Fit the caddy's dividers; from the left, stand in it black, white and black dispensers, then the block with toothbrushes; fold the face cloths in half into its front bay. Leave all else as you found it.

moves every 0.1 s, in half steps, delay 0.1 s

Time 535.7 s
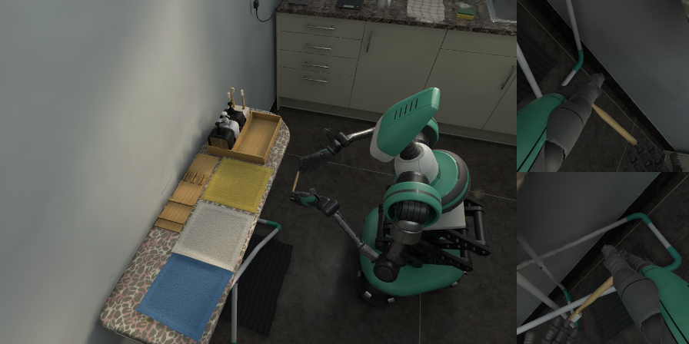C550 R554818516453519414440564547030t556604574i527644597m504653602r482645597l460623585e669806579 L548817491509518598577436505028t555396575i527360601m505347602r482355597l460377585e621829393

R492462496 L497462509
R492458494495498504500 L496458508
R492456494 L496458508
R492458494m500491510 L495458510506504500500
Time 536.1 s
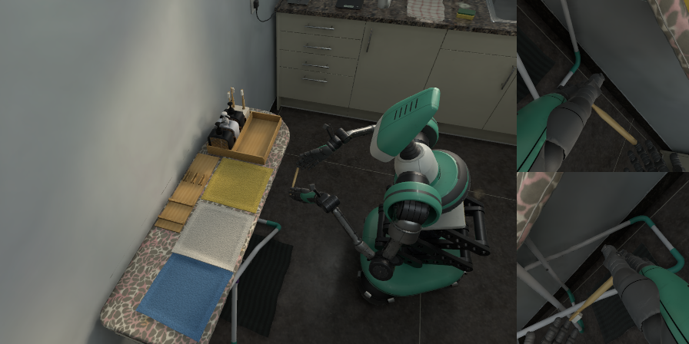C550 R553810517452518414440564548030t556604574i527644597m504653602r482645597l460623585e667805580 L547810492509518598577436505028t555396575i527360601m504347602r482355597l460377585e616828395

R492458496496496501500 L495458510
R492458496 L495458510
R492456494m500491509 L494458508
R490456495497496503500 L496456508m500509510
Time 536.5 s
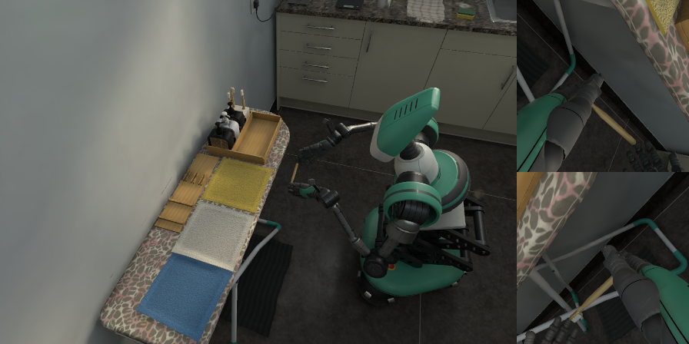C550 R552802517452519414440564548030t556604574i527644597m504654601r482645597l460623585e664804581 L546801492509518598577436504028t555396575i527360601m504347602r482355597l460377585e611828397

R492458494 L497456509504504501500
R492458496m500490510 L497458509
R494456496m500489511 L496458508
R492456494 L496456508
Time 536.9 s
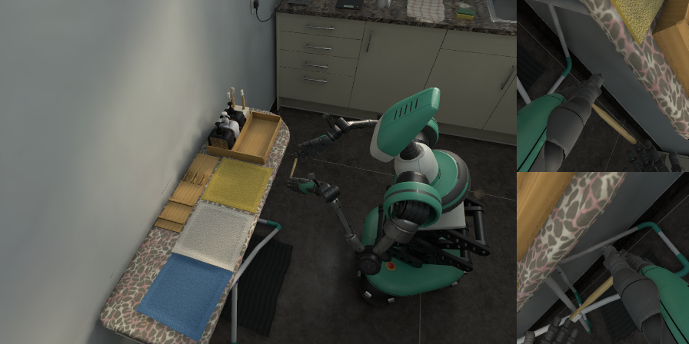C550 R550792517452519414439563548030t556604574i527644597m504654601r482645597l460623585e658801582 L545792493509518598577437504029t555396575i527360601m504346602r482355597l460377585e602826401

R492456494494496500500 L496454508503504497500m500510511
R492456496493496498500 L495454510503504495500
R492454496495496497500 L495454510504504494500m501512512
R494452494495496497500m501489511 L497454509504506494500m501514513
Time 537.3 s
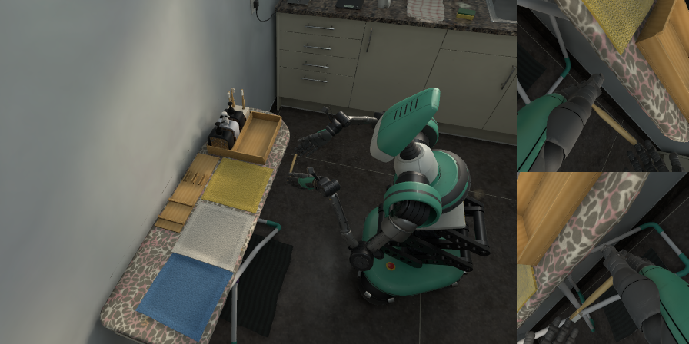C550 R549785518452519414440565547030t556604574i527644597m504654601r482645597l460623585e654800583 L543784493509519598576436505028t555396575i527359601m504347603r482355597l460377585e596823404

R494452494493496498500 L497454509m501509509
R494454494493496498500 L497454509503504495500m500511510
R492454494493496498500 L499454509m500509509
R492454494495496497500m500488511 L499452509504504494500m500509508
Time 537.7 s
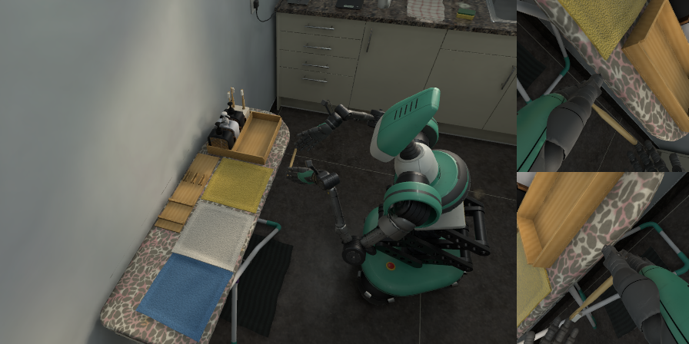C550 R548774518452519414442567547030t556604574i527644597m505654601r482645597l460623585e646796583 L542774493510519598575434506028t555396575i527359601m505347603r482355597l460377585e586817409

R494454494495496497500 L497454509504504494500
R494454494492496496500m499488511 L497454509504506494500
R494452494492496496500m499488511 L496452508502506493500i500501500m500509509
R492452494492496496500m499490510 L496452508502504493500i500497496m500510510e462464519
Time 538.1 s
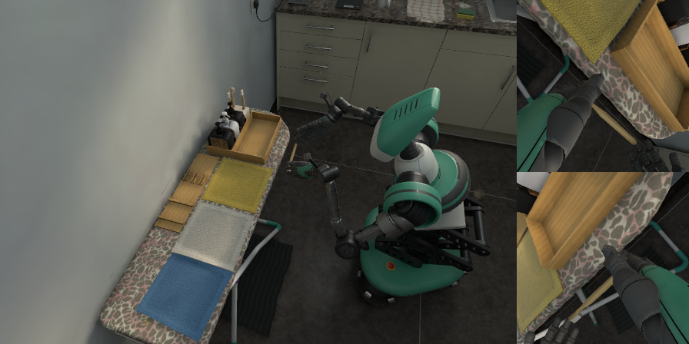C550 R547766518453520414444569547029t556604574i527644597m505652602r482645597l460623585e641793583 L542766494511519598573431505029t555396575i527359601m505346601r482355597l460377585e581813412

R492452494492496494500m500490510 L495450510503504491500e460456507
R490452495493496492500 L495452510503504489500m500510511e461450496
R490448495493496492500m500489511 L494448508503504489500m500511511e461444492
R490450495491496492500 L494450508503504489500m500511511e465444490
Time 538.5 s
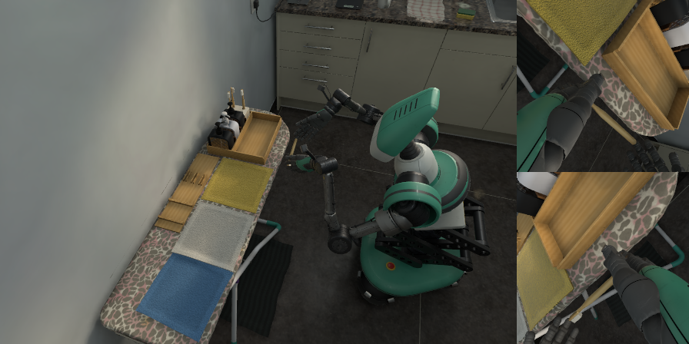C550 R546755519454521414449573545030t556604574i527644597m504653602r482645597l460623585e632786582 L540755494512521597568427507029t555396575i526359601m504346601r482355597l460377585e570800412

R492452494491496492500 L494450508501504489500e467444490
R490452495491496492500m500489511 L495452510501504489500i500501500m500511511e472444490
R490454495493496492500 L495452510503504491500i500497496e476446491
R492456494494496494500 L495456510503504491500e480450492
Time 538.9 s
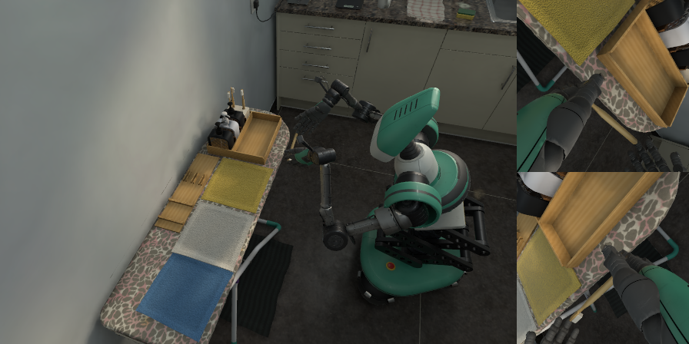C550 R545747519456522413453577543030t556604574i527644597m504653602r482645597l460623585e626781581 L539747495514522597563423509028t555396575i526361602m504347601r482355597l460377585e565791410

R494464494492496496500 L496464508504502492500e487464498
R494474494492496496500 L498472507504502492500
R496484493 Li500501500
Li501497496
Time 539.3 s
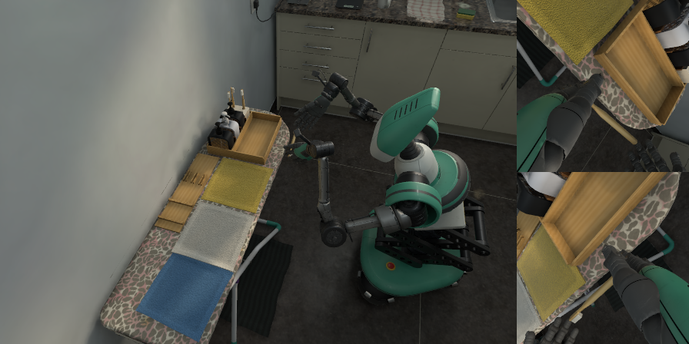C550 R544741520457523413457580542030t556604574i527644597m504653602r482645597l460623585e621775579 L538741495514523596559420510028t555396575i526360601m504347602r482355597l460377585e561781410

hold
R497498492 Lm501511511
hold
B502500500
Li500501500 B506501500
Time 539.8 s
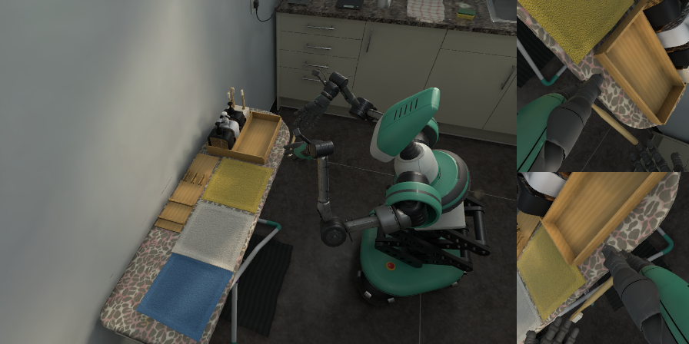C550 R544741520457523413457580542030t556604574i527644597m504653602r482645597l460623585e621775579 L538741495514523596559420510029t555396575i527359600m504346601r482355597l460377585e561781410

Li500497496 B511501500
Rm501490511 L498498507i500497496 B516502500
Lm501511512 B520502500
B524502500
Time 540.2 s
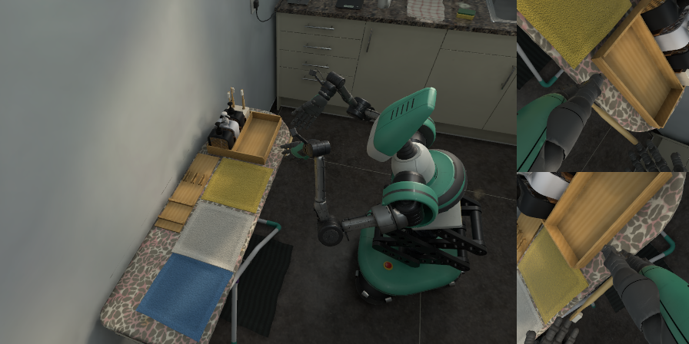C550 R539741521457523413457580542030t556604574i527644597m505654602r482645597l460623585e615775580 L533740496514523596559420510028t555396575i526360601m504347602r482355597l460377585e555781411

Rm500487512 B527502500
Rm500486513 Lm500512512 B530503500
Rm499487512 B531504500
Rm499490510 B533504501
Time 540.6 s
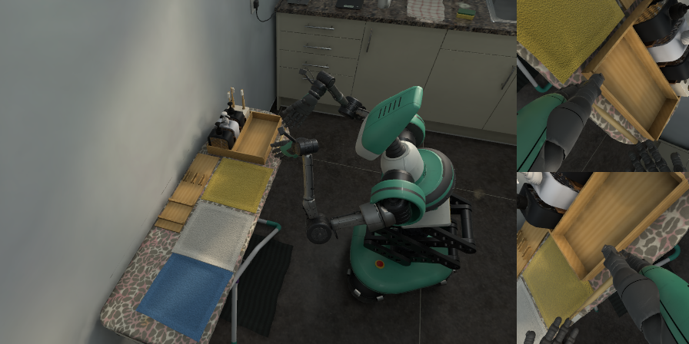C550 R529741523457523413457580542030t556604574i527644597m505653603r482645597l460623585e606775582 L523741498514523596559420510029t555396575i526360601m505346602r482355597l460377585e547781413

Lm500513512 B534504500
B534503500
B532503500
Rm500490510 Lm500510509 B531503501
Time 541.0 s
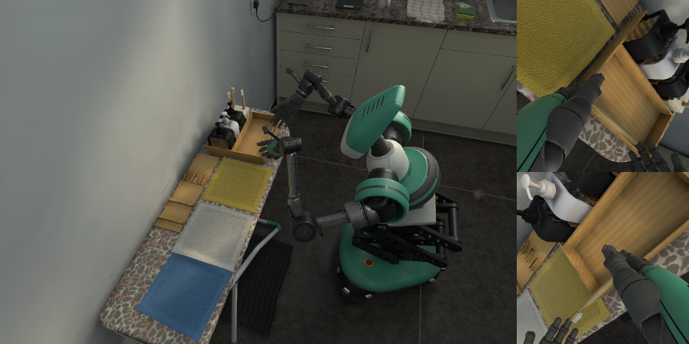C550 R515741526457523413457580543030t556604574i527644597m504654602r482645597l460623585e593775585 L509741501514523596559420510028t555396575i526360601m504348603r482355597l460377585e533781416

B529503500
Lm500509509 B526503500
Rm500489511 B522503500
B519502500
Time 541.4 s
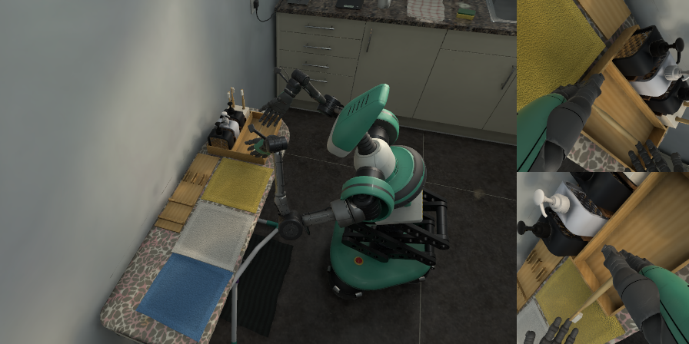C550 R502741528457523413457580542030t556604574i527644597m504654601r482645597l460623585e578775588 L496741503514523596559420510028t555396575i526360601m504347602r482355597l460377585e519781418

Rm500489511 B515501500
B510501500
Lm501510510
R499496492494498502500m500488511
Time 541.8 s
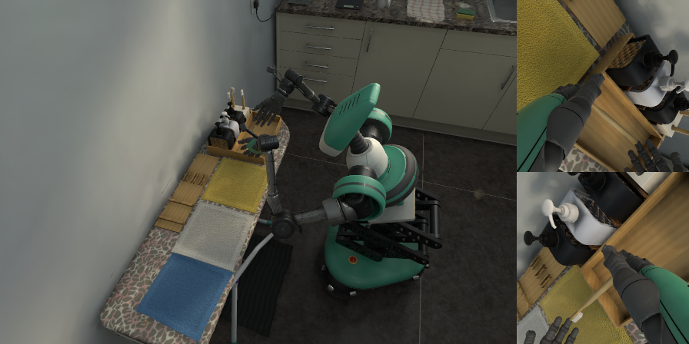C550 R497741529457523413457580542030t556604574i527644597m504654602r482645597l460623585e574775589 L491741504514523596559420510028t555396575i526360601m504346602r482355597l460377585e515781419

hold
hold
Lm500511511
hold
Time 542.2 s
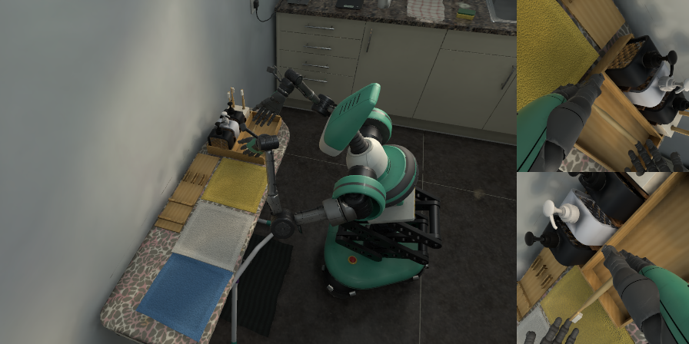C550 R497741529457523413457580542029t556604574i527644597m504653602r482645597l460623585e574775589 L491741504514523596559420510029t555396575i526360601m505346601r482355597l460377585e514781419

Rm501489510
hold
Rm500489511
R497498492m500490510
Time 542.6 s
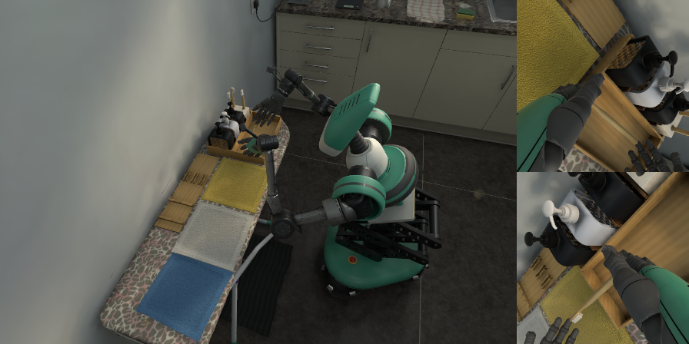C550 R497741529457523413457580542029t556604574i527644597m505652602r482645597l460623585e574775589 L491740504514523596559420510029t555396575i526360601m504346601r482355597l460377585e514781419

hold
hold
R498500494492496501500 L501498510502504499500
R497504497489496499500m499489511 L502502514498504501500m501512511e497490497
R494508500487496498500 L504504518494502502500e496482493
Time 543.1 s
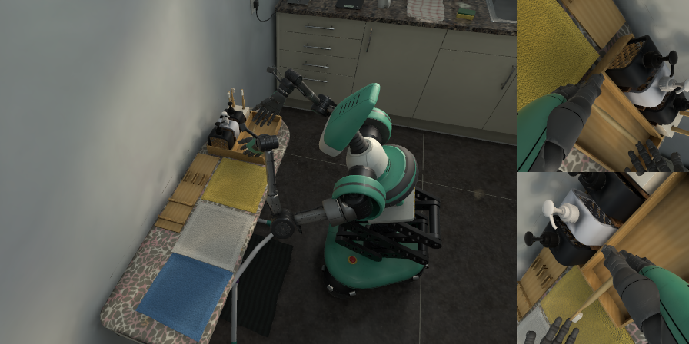C550 R497741529457523413457580542030t556604574i527644597m505653602r482645597l460623585e574775589 L491741504514524596560420511029t555396575i526360601m504346601r482355597l460377585e514781419

R494510500484496497500m499489511 L504508520492502501500e494478496
R494512500482496497500 L506508523489502499500m500511511e494474502
R492514503482498497500 L504512524487502500500m500512512e495474504
R492514503480496496500 L504510524488504502500m500512512e495474504
